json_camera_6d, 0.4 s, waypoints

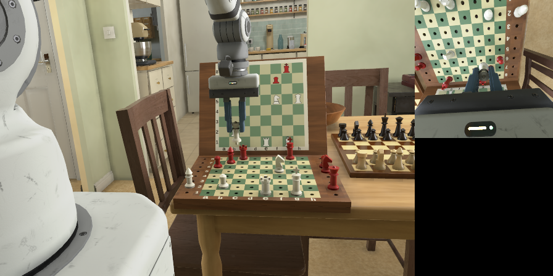R 67 -27 796, 6 96 27, -98 1 18, 18. Base. Camera 1075, -7 -96 -27
{"arm": {"position": [0.067, -0.027, 0.796], "rotation": [-0.168, 0.275, -0.947, -0.984, 0.014, 0.179], "gripper": 0.018}, "base": [0.000, 0.000, 0.000]}

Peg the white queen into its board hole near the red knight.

{"arm": {"position": [0.204, -0.005, 0.760], "rotation": [-0.169, 0.275, -0.946, -0.983, 0.017, 0.180], "gripper": 0.000}, "base": [0.000, 0.000, 0.000]}
